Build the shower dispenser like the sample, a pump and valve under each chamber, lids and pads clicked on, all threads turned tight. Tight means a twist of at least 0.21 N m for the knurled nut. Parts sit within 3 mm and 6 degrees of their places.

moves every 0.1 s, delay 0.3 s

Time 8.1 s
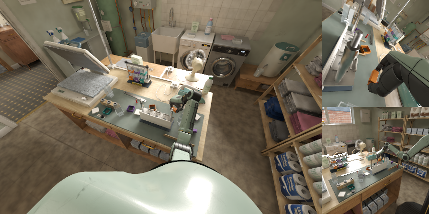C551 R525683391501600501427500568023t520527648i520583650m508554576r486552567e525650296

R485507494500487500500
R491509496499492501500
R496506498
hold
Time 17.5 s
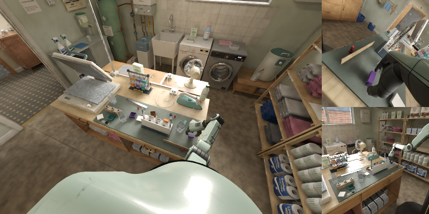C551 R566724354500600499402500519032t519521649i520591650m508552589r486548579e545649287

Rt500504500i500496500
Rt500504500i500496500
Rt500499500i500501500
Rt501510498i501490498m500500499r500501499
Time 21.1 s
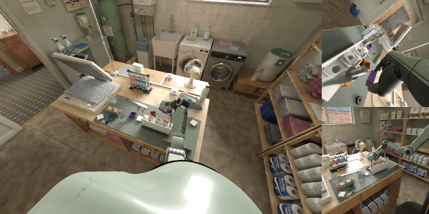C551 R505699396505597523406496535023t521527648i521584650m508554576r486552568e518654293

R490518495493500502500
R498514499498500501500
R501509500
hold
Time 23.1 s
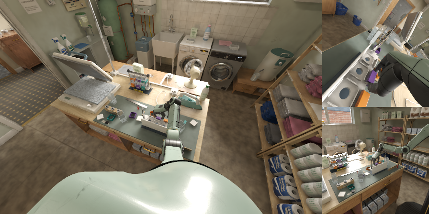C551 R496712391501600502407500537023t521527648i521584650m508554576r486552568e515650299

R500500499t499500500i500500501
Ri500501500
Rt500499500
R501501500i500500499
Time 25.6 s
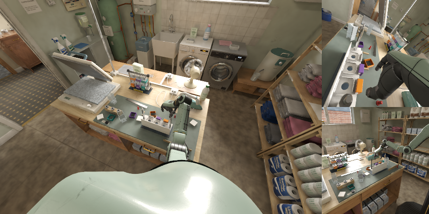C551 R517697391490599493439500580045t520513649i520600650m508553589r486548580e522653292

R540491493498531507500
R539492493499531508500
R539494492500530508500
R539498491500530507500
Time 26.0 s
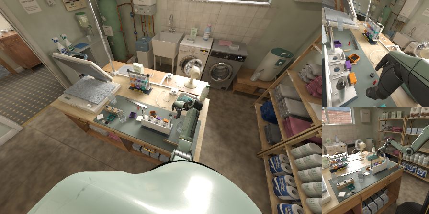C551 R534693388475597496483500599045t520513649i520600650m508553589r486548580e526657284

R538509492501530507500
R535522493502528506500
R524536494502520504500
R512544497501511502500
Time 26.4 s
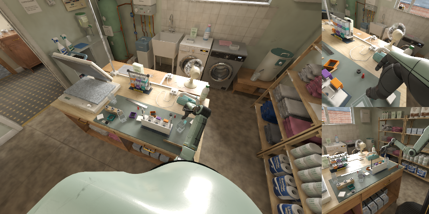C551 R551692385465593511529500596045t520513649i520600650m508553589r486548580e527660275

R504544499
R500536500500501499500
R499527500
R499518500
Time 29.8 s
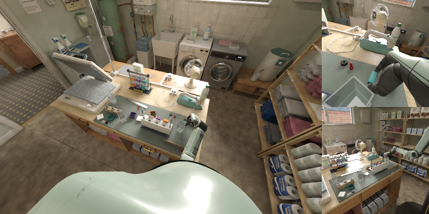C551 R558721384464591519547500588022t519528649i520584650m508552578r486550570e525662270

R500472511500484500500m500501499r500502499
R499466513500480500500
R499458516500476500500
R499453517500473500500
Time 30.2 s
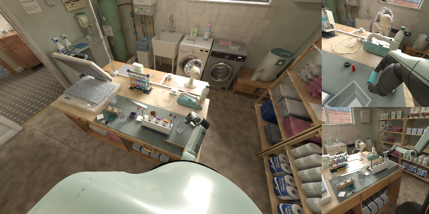C551 R557713387462591514533500594022t519528649i520584650m508553576r486551568e529660276

R498453517500473500500
R498456516500475501500
R498462514499478501500
R498469511499482500500
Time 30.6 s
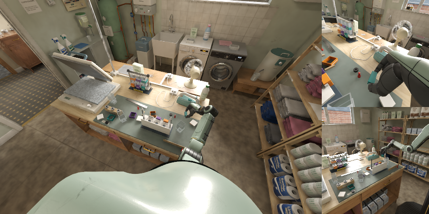C551 R556697393460592501501499600023t519528649i520584650m508554575r486552567e537653287

R498478508500487500500
R499485506500492501500
R500492503500496501500
hold
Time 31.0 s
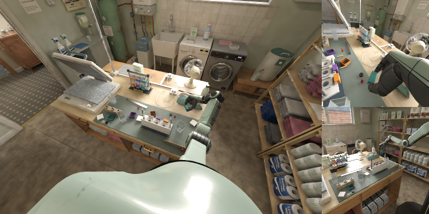C551 R555681398462592488468500595023t519528649i520584650m508554575r486552567e547636304

hold
hold
hold
B500500501
B500500504
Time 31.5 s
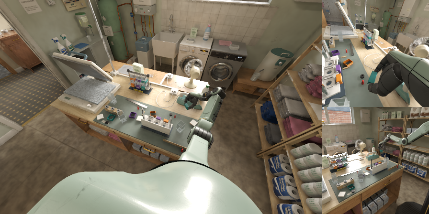C551 R555679399461591486465499594023t519528649i520584650m508554575r486552567e548633306

B500500510
B500500515
R499500500 B500500520
R498500500 B500500524
B500500529
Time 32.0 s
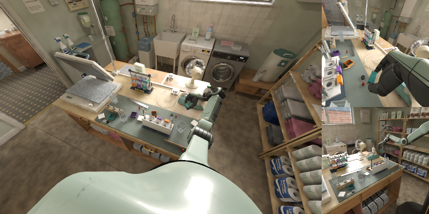C551 R555679399461591486465499594023t519528649i520584650m508554575r486552567e548633306

B500500533
B500500538
B500500542
R499500500 B500500546
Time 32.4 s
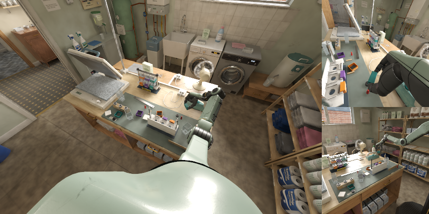C551 R555679399461591486465499594023t519528649i520584650m508554575r486552567e548633306

B500500549
B500500553
B500500556
B500500559
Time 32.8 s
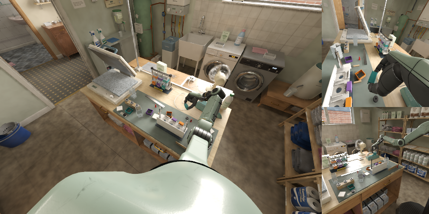C551 R555679399461591486465499594022t519528649i520584650m508554575r486552567e549634305

R499500500 B500500561
B500500563
B500500565
B500500567
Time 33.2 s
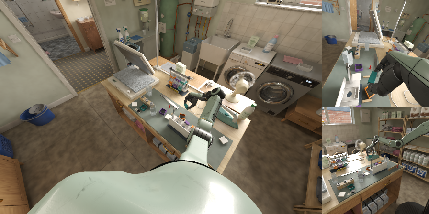C551 R555679399461591486465499594022t519528649i520584650m508554575r486552567e549634305

B500500569
B500500569
B500500570
B500500570
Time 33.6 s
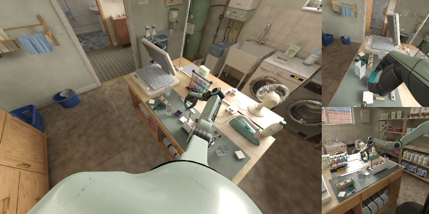C551 R554679399461591486465499594022t519528649i520584650m508554575r486552567e547634306

B500500570
B500500569
B500500568
B500500567
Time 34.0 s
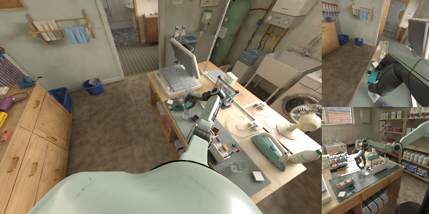C551 R554679399461591486465500594022t519528649i520584650m508554575r486552567e550634305

B500500566
B500500564
B500500561
B500500559
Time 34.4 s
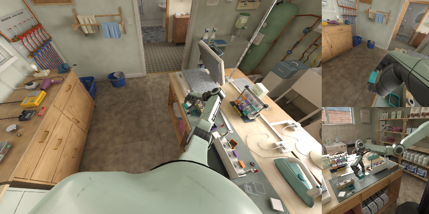C551 R555679399461591486465500594022t519528649i520584650m508554575r486552567e547634306

B500500557
B500500553
B500500549
R501500500 B500500546
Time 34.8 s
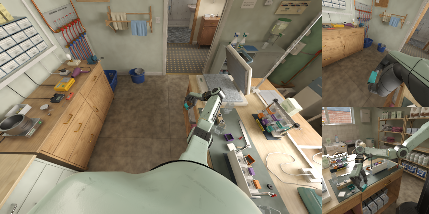C551 R555679399461591486465500594022t519528649i520584650m508554575r486552567e547634306

B500500542
B500500538
B500500534
B500500530
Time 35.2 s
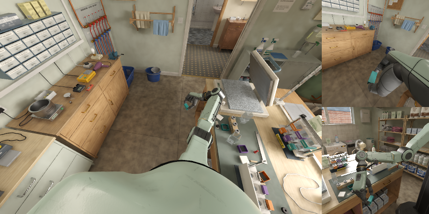C551 R555679399461591486465500594022t519528649i520584650m508554575r486552567e548633306

B500500525
R501499499 B500500520
B500500515
R502500499 B500500510
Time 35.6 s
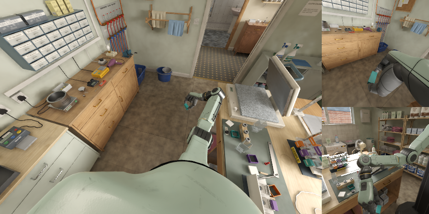C551 R555679399462591486465500594022t519528649i520584650m508554575r486552567e548633306

R501500500 B500500505
B502500502
B510500500
B520500499
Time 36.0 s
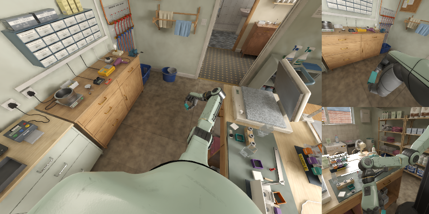C551 R555679398461591486465500594022t519528649i520584650m508554575r486552567e548634306

B531500499
B539500500
B547500500
B553500500
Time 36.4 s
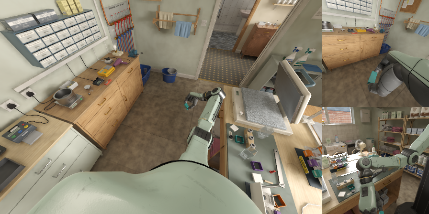C551 R555678399462591487465499594022t519528649i520584650m508554575r486552567e549634307

B556500500
B558500500
B558500500
B555500500
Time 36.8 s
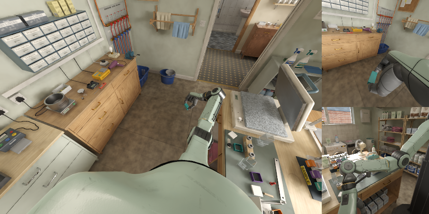C551 R555679399461591486465499594022t519528649i520584650m508554575r486552567e548633306

Rt505532490 B551500500
B545500500
B537500500
B528500500
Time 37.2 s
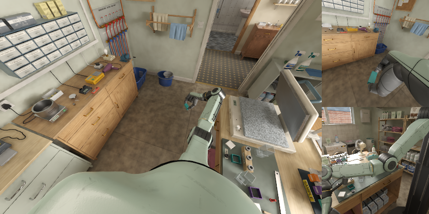C551 R555679398461591486465500594022t520528649i520584650m508554575r486552567e547633305

B518500500
Rt502531490 B508500500
B501500498
B499500493
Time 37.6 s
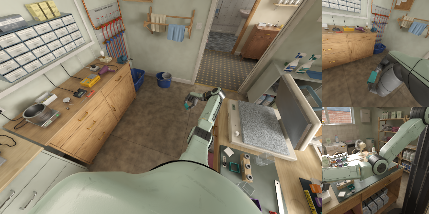C551 R555679398461591486465500594022t521528649i520584650m508554575r486552567e547633305

B500500487
B500500482
B500500477
R502501500 B500500472
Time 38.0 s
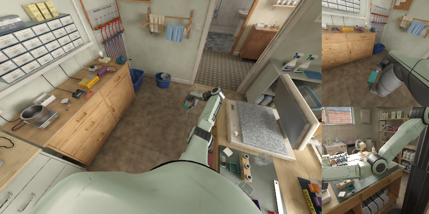C551 R555679399462591486465499594022t521528648i520584650m508554575r486552567e548633307

B500500467
B500500462
R500499499 B500500457
R501500500 B500500454
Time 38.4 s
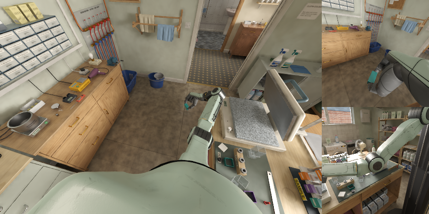C551 R555679398461591486465500594022t521528648i520584650m508554575r486552567e547633306

B500500450
B500500446
B500500443
B500500440
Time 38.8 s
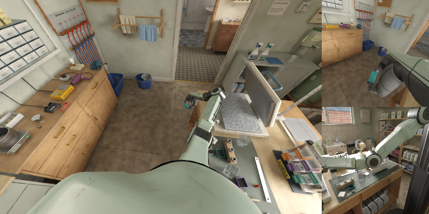C551 R556679398461591486465500594022t521528648i520584650m508554575r486552567e548633306

B500500438
R501500500 B500500436
Rt501531491 B500500434
B500500432
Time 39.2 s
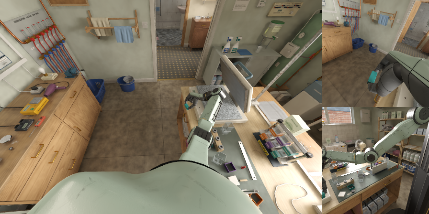C551 R556679398461591486465499594022t521528648i520584650m508554575r486552567e548633306

B500500431
B500500430
B500500431
B500500431
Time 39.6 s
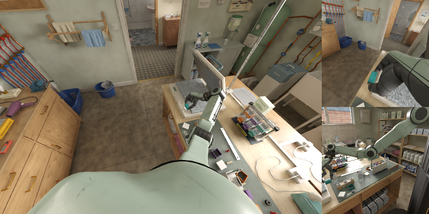C551 R556679398461591486465499594022t519528648i520584650m508554575r486552567e548633306

B500500432
B500500432
B500500434
B500500436
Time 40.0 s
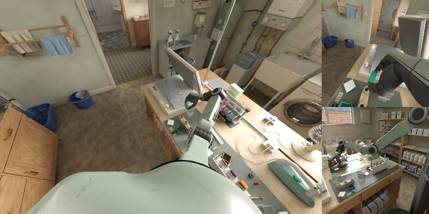C551 R556679398461591486465499594022t519528648i520584650m508554575r486552567e548633306

B500500439
B500500441
R499500500500500499500 B500500444
B500500448
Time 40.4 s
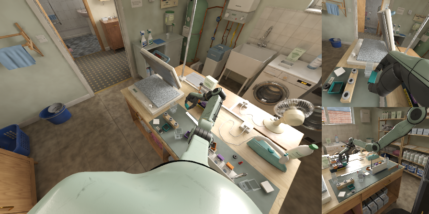C551 R556679398461591486465499594022t519528648i520584650m508554575r486552567e548633306

B500500451
B500500455
B500500460
B500500464
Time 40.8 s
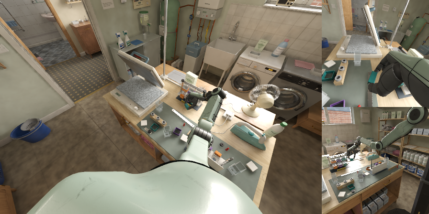C551 R556679398462591486465500594022t519528648i520584650m508554575r486552567e546633307

R499500500 B500500469
B500500474
R499499500 B500500479
B500500484
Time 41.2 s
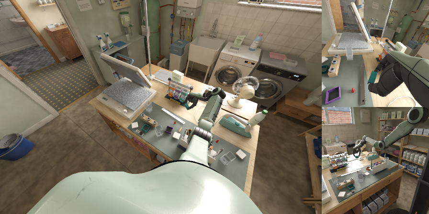C551 R556679398462591486465500594022t519528648i520584650m508554575r486552567e548633306

R498500500 B500500489
B500500494
hold
Rt504531491
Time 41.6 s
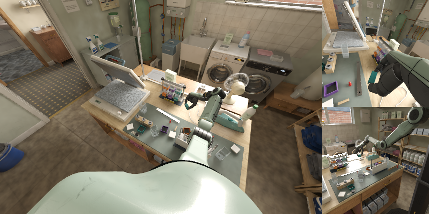C551 R555679398462591486465500594022t519528648i520584650m508554575r486552567e547633306

hold
hold
R500505492500497500500
R499510483500493500500
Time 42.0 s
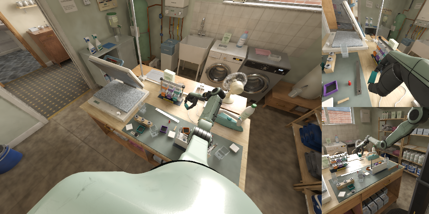C551 R555679398462591486465500594022t519528648i520584650m508554575r486552567e548634306

R499515476500490500500
R499518471500487500500
R499522465500484500500
R499525460500482500500
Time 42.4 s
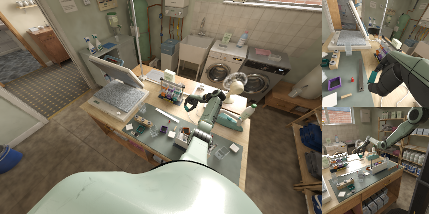C551 R555682393463592484459500591022t520528648i520584650m508554575r486552567e548635304

R498527457500481501500
R498528455499480501500
R498526458499481500500
R499523463499484500500
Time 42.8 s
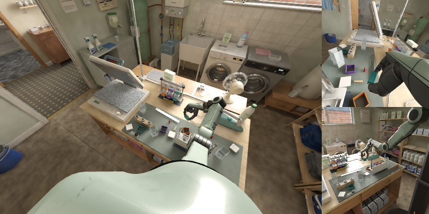C551 R555694374469592475435499576022t520528648i520584650m508554575r486552567e547641298

R499519470499486500500
R499516476499489500500
R499513484500493500500
R499510491500496500500
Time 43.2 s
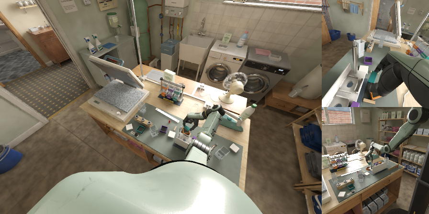C551 R554704358476592468418499557022t520528648i520584650m508554575r486552567e546645293

R500505496
R500502499
hold
hold
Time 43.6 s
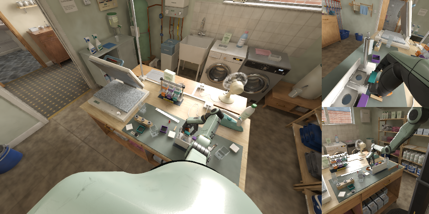C551 R554709353479592466414499551022t520528648i520584650m508554575r486552567e545646292

hold
R500499498500499499500
R500500496
R499502497500499500500
R500504498
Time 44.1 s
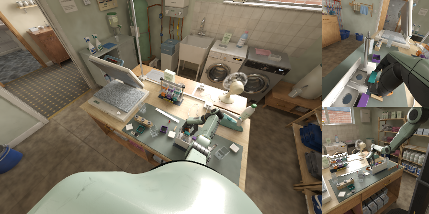C551 R554709353479592466414499551022t520528648i520584650m508554575r486552567e545646292

R500505500
R500506501
R500505501
R500504500
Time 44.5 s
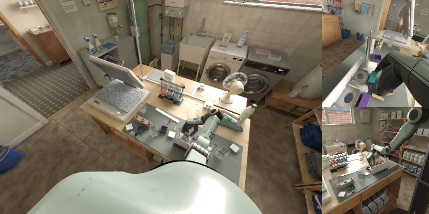C551 R554710352480592466413499550022t520528648i520584650m508554575r486552567e545647291

R500503500
hold
hold
R500501499t501516496i502484496
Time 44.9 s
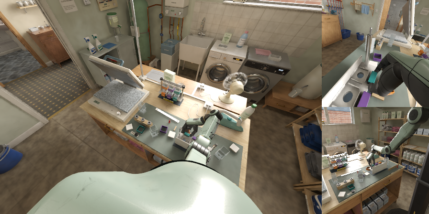C551 R554712352480592466413499550022t520528648i520584650m508554575r486552567e545646292

R500500499t499500500i500500501
R500500499t500499500i500501500
hold
Rt501500500
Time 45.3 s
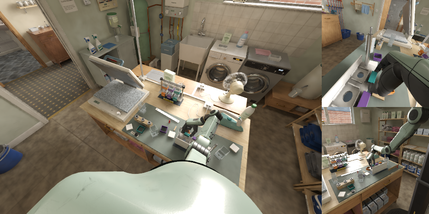C551 R554712352480592466413499550024t520527648i520585650m508554575r486552567e545646292

Rt500499500i500501500
R501501502t500495500i500504500m500500501r500500501
R503501504t500493500i500507500m500499506r500498505
R504499507t500496500i500505500m500499507r500499506
R505496508i500501500m500500507r500499506
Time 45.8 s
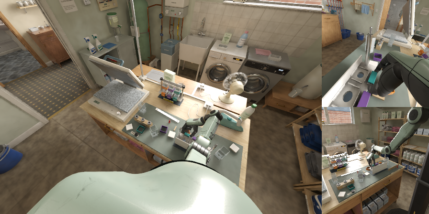C551 R554712352480592466413499550028t520524649i519588650m508554575r486552567e545646292

R503491505m500500507r500499506
R501487502t500501500m500500506r500498505
R500491499m500499505r500498504
Rr500499503
